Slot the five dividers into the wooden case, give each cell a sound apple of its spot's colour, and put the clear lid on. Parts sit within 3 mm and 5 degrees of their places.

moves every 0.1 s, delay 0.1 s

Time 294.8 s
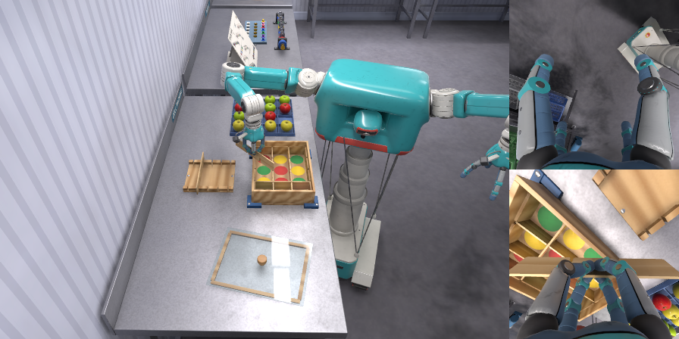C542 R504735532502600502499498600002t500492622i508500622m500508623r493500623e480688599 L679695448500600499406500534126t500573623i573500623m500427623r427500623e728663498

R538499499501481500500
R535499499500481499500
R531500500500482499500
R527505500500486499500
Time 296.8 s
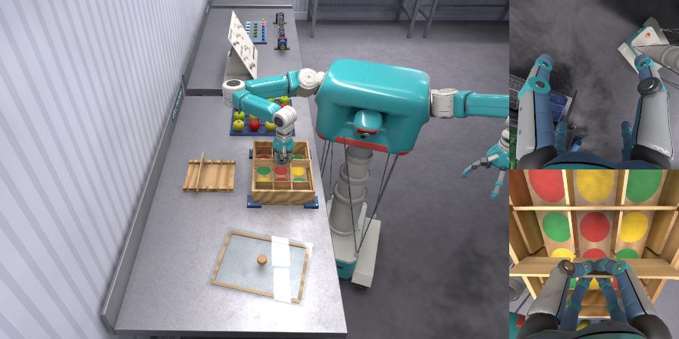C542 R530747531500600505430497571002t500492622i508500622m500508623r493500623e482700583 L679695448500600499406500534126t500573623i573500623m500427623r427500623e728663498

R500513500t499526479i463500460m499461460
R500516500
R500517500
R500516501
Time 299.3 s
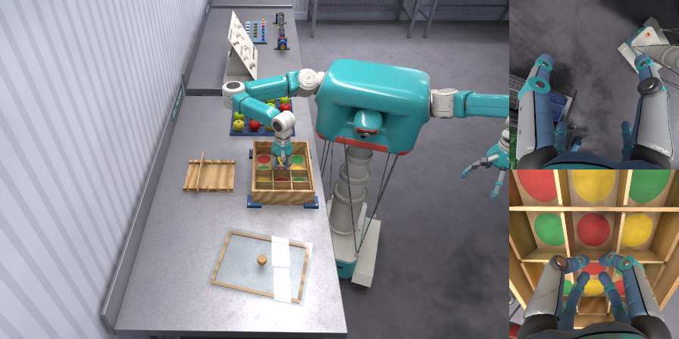C542 R529750531500600504430497571022t500482623i518500623m500518623r482500624e482702584 L679695448500600499406500534126t500573623i573500623m500427623r427500623e728663498

R482478502500510500500
R481490501500515500500
R477495501499517500500
R472497501499518501500
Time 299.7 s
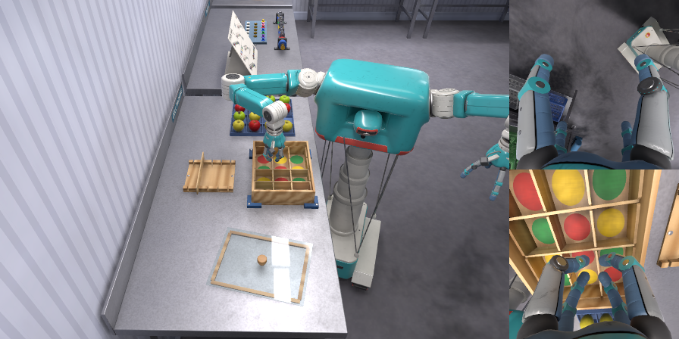C542 R521741531501600504442497582022t500482623i518500623m500518623r482500624e481695589 L679695448500600499406500534126t500573623i573500623m500427623r427500623e728663498

R469499502500518501500e498492518
R468499502500518500500e499491517
R467499502499518500500
R467499501499517501500
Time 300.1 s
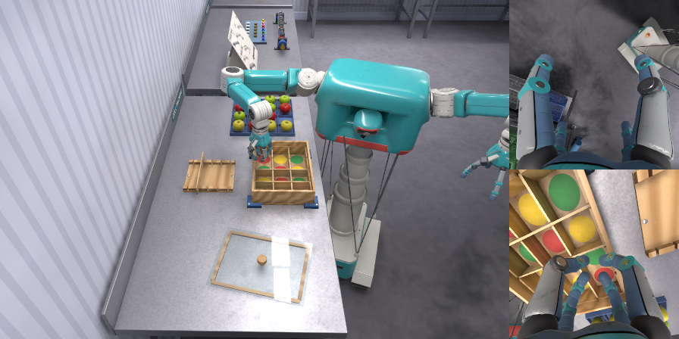C542 R505741532502600503470498595022t500482623i518500623m500518623r482500624e480691599 L679695448500600499406500534126t500573623i573500623m500427623r427500623e729663498

R468498501500517501500
R468499501500518500500
R467499502499518500500
R467499502499518501500
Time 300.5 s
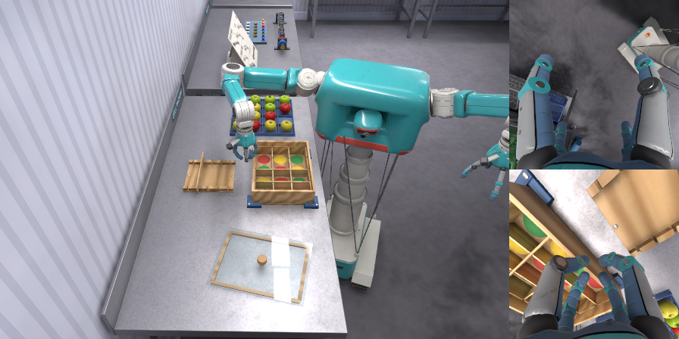C542 R491741532502600502497498600022t500482623i518500623m500518623r482500624e480690603 L679695448500600499406500534126t500573623i573500623m500427623r427500623e729663498

R467498502500518501500
R468499501500517501500
R468499501500517501500
R467499502499518500500
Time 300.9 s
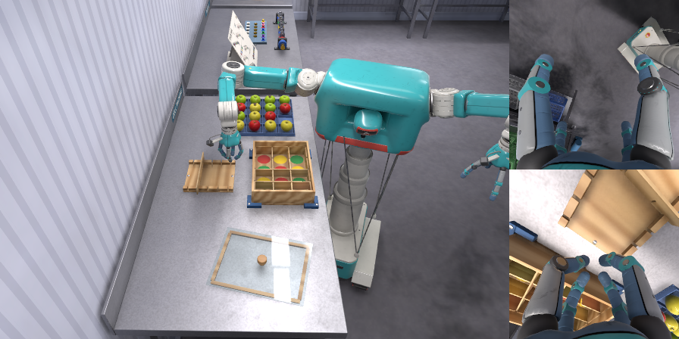C542 R478741532501600501520498598022t500482623i518500623m500518623r482500624e480690604 L679695448500600499406500534126t500573623i573500623m500427623r427500623e729663498

R468499502499518500500
R468498502500518501500
R468498501500517501500
R470499501499517501500
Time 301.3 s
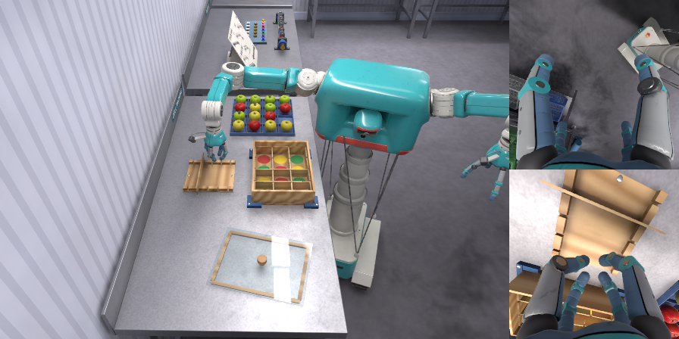C542 R464741533501600501546499589022t500482623i518500623m500518623r482500624e480690603 L679695448500600499406500534126t500573623i573500623m500427623r427500623e729663498

R474500501499518501500
R477501501500517500500
R478504501500514500500
R480511501499510501500
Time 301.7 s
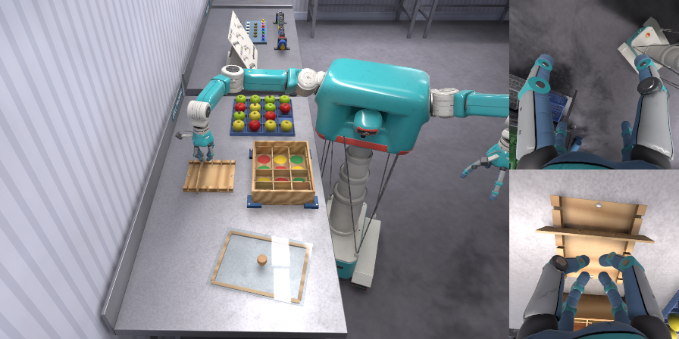C542 R451742533501600500569499573022t500482623i518500623m500518623r482500624e480693599 L679695448500600499406500534126t500573623i573500623m500427623r427500623e729663498

R485520501
R491520501500501500500
R497510501
R500501501
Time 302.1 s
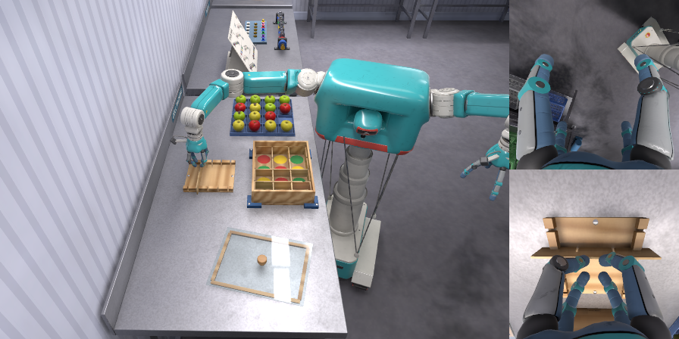C542 R446750533500600500572500570022t500482623i518500623m500518623r482500624e480696597 L679695448500600499406500534126t500573623i573500623m500427623r427500623e729663498

hold
hold
R500506501
R500515502
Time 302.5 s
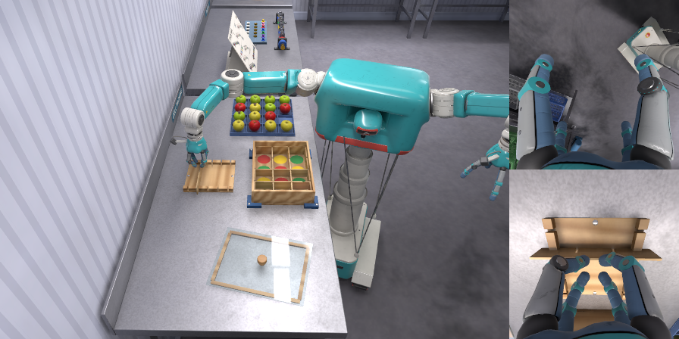C542 R446750533500600500572500570022t500482623i518500623m500518623r482500624e480696597 L679695448500600499406500534126t500573623i573500623m500427623r427500623e729663498

R501519502500499500500
R501517501
R500513500
R500508500t500504500i496500500m500496500r505500500
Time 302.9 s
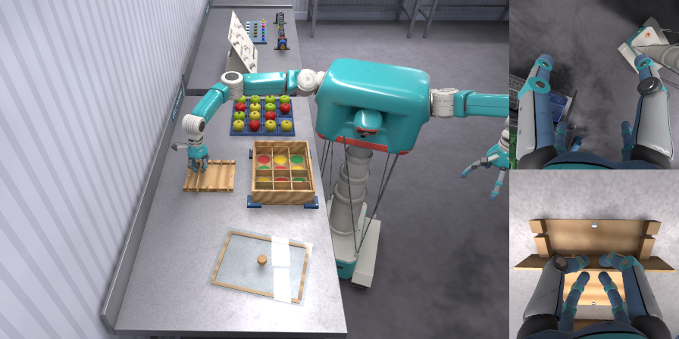C542 R447759533500600500571500570022t500482623i518500623m500518623r482500624e480699597 L679695448500600499406500534126t500573623i573500623m500427623r427500623e729663498

R500504501t500505500i495500500m500495500r506500500
Rt500505500i495500500m500495500r506500500
Rt500505500i494500500m500494500r507500499
Rt500505500i494500500m500494500r507500499
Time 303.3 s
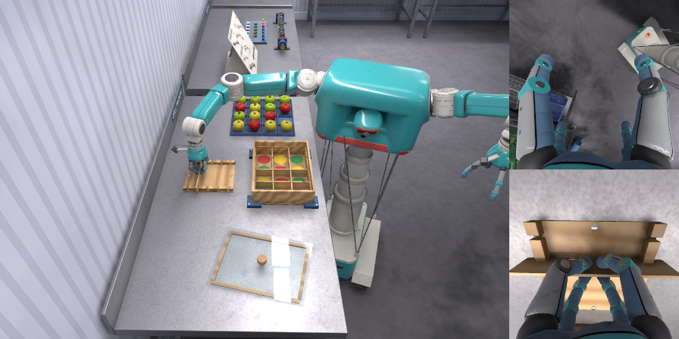C542 R446760533500600500571500570013t500487623i514500623m500514623r487500624e480700597 L679695448500600499406500534126t500573623i573500623m500427623r427500623e729663498

Rt500505500i494500500m500494500r506500500
Rt500500499i494500499m500498499r501500499
R500497501t500508495i488500493m500488493r513500493
R500489501t500520486i473500479m500472479r529500478
R501476501t500529477i463500463m500462463r539500462
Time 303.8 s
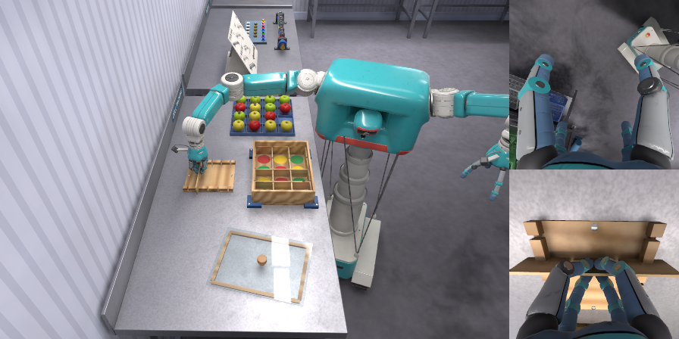C542 R446760533500600500571500570007t500490623i509500624m500510624r490500624e480700597 L679695448500600499406500534126t500573623i573500623m500427623r427500623e729663498

R502461501t500528476i463500461m500462461r539500459
R505452501t500527477
R515454503500498500500
R524464505500495500500t500526478r538500460
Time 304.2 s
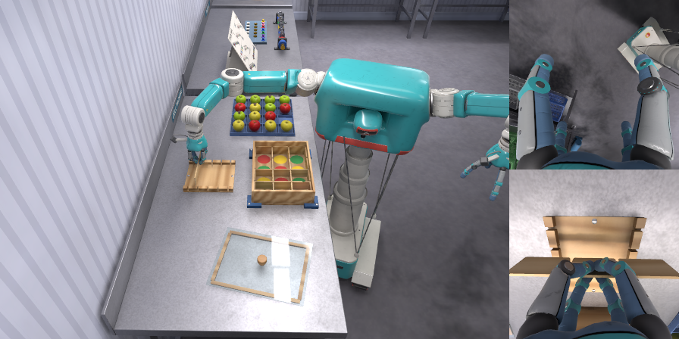C542 R448743533500600499571500571002t500493621i508500622m500508623r492500623e480692600 L679695448500600499406500534126t500573623i573500623m500427623r427500623e729663498

R527477506500489500500
R528488506500484499500
R533496506501482499500
R540498507501481499500
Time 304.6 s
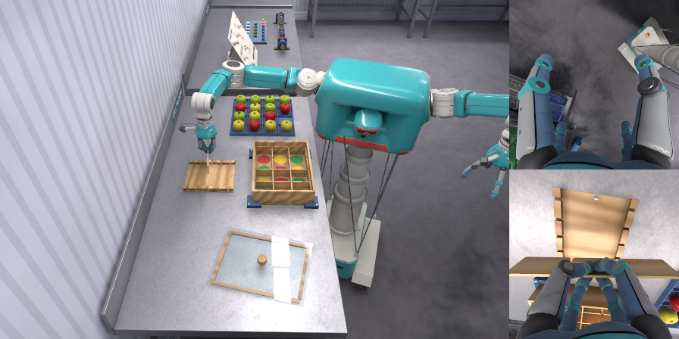C542 R458735536500600500559500580002t500493621i508500622m500508623r492500623e480688604 L679695448500600499406500534126t500573623i573500623m500427623r427500623e729663498

R544499508500481499500
R545499509500481499500
R545499509501481499500
R544499508500482499500
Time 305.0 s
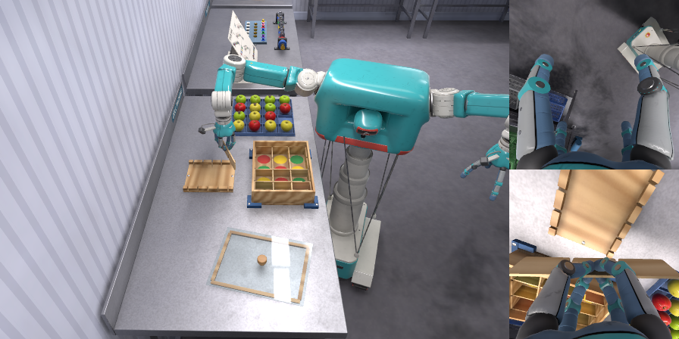C542 R477735539501600501534499594002t500493621i508500622m500508623r492500623e481685611 L679695448500600499406500534126t500573623i573500623m500427623r427500623e729663498

R544499508500482499500e502492505
R545499509501481499500
R545498509500481499500
R544499508500482499500
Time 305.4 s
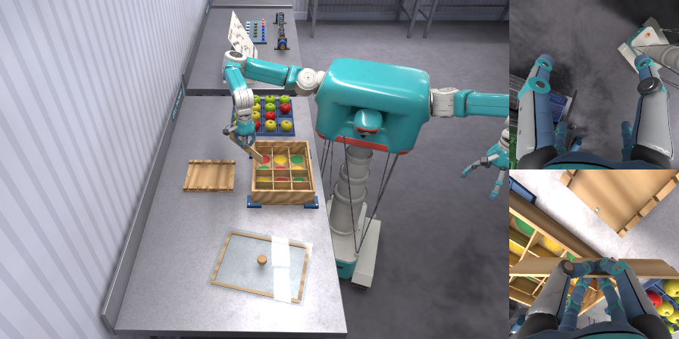C542 R499735543502600502502498600002t500493621i508500622m500508623r492500623e482682613 L679695448500600499406500534126t500573623i573500623m500427623r427500623e729663498

R544499508500482500500
R544499509501481499500
R541499508501481499500
R537500507500482499500t500526479r538500459
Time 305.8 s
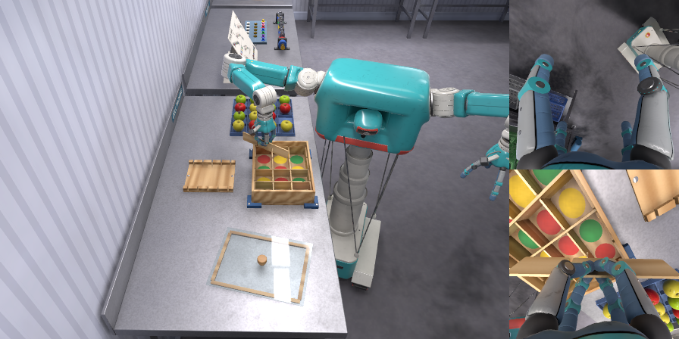C542 R515735546502600503478498597002t500493621i508500622m500508623r492500623e481684609 L679695448500600499406500534126t500573623i573500623m500427623r427500623e729663498

R531505506500487499500
R525511505500491499500
R514520503500494500500
R505525501500495500500
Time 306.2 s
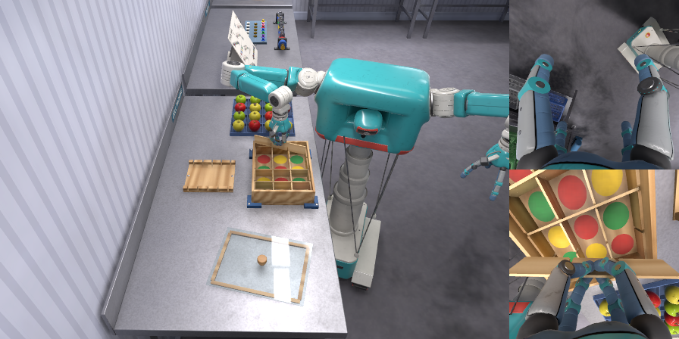C542 R529737549502600503458498591002t500493622i508500622m500508623r492500623e480688601 L679695448500600499406500534126t500573623i573500623m500427623r427500623e729663498

R501519501500492500500
R500509501500490500500
R500503500500493500500
R500500500
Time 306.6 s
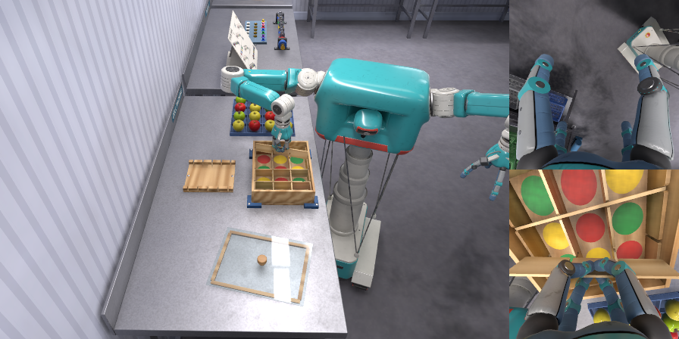C542 R530746549501600504446497584002t500493622i508500622m500508623r492500623e480693599 L679695448500600499406500534126t500573623i573500623m500427623r427500623e729663498

hold
hold
R501498501500493501500t500525480i463501461m499462460r538501459
R501498502500487502500
